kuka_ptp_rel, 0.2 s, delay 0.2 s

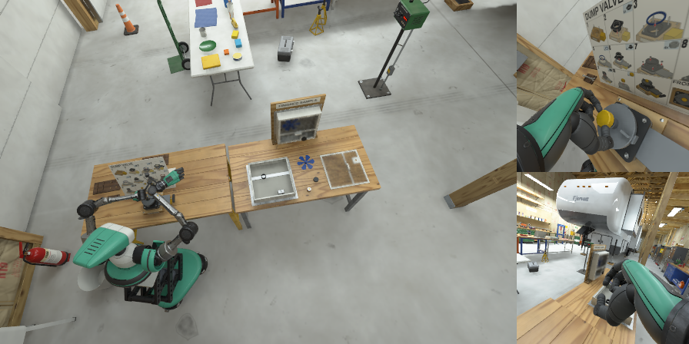R joints 143 53 -88 99 44 -99 90, 598 -324 423, 66 -18 -73, 38 -76 53, 8, tips 18 31 106, 18 64 108, 6 44 74, -9 41 66, -21 39 60. L joints 146 8 -112 90 110 -109 143, 485 30 156, 1 0 -100, -26 -96 0, 17, tips 17 -24 107, 18 -68 108, 6 -45 63, -10 -42 56, -22 -42 51. Torso joints 153. Base. Camera -25 -989 1757, 44 10 -89, 10 -99 -7

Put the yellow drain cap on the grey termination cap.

L: PTP_REL {A1 -0.40, A2 0.07, A3 -0.20, A4 0.59, A5 -0.22, A6 0.46, A7 0.57}
L: GRIP(1.6)
